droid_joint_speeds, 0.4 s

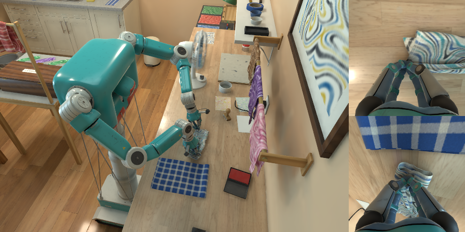R joints 44 15 -52 80 31 -79 -76, 499 -56 936, 31 9 -95, -68 72 -15, 3, tips 0 -5 126, 6 0 127, 0 11 123, -9 0 124. L joints 63 37 -87 92 50 -60 -142, 482 137 931, 32 -6 -95, 68 -68 27, 0, tips 0 5 125, 6 0 125, 0 -8 125, -6 0 122. Torso joints 633. Base. Camera 582 -909 2011, -16 71 -69, 98 22 -1

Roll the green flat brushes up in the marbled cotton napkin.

[0.05, 0.02, 0.05, 0.06, 0.11, -0.13, -0.02, 1.00, 0.000, 0.000, 0.000, 0.000, 0.000, 0.000, 0.000, 0.000, 0.000, 0.000, 0.000, 0.000, 0.08, 0.03, 0.04, 0.02, 0.18, -0.07, -0.08, 1.00, 0.000, 0.000, 0.000, 0.000, 0.000, 0.000, 0.000, 0.000, 0.000, 0.000, 0.000, 0.000, 0.000, 0.000, 0.000, 0.000]
